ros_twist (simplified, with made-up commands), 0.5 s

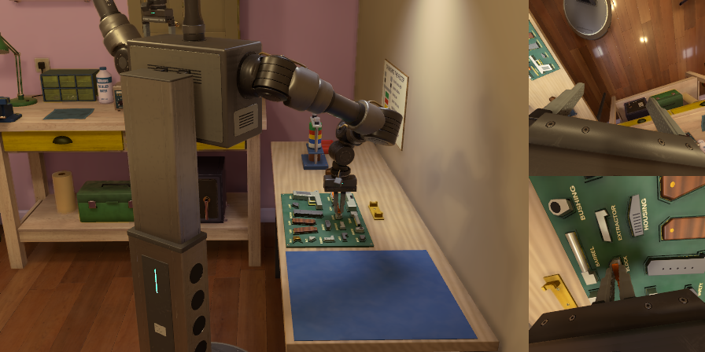R 463 -279 36, 0 0 -100, -55 83 0, 10. L 367 431 577, 0 0 -100, 0 100 0, 110. Base. Camera -1204 -1050 863, 78 51 -36, 54 -84 0

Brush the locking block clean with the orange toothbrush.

right_twist: {linear: {x: 0.031, y: 0.021, z: -0.002}, angular: {x: 0.00, y: 0.00, z: 0.00}}
right_gripper: {position: 0.000}
left_twist: {linear: {x: 0.000, y: 0.000, z: 0.000}, angular: {x: 0.00, y: 0.00, z: 0.00}}
left_gripper: {position: 0.110}
cmd_vel: {linear: {x: 0.000, y: 0.000}, angular: {z: 0.000}}
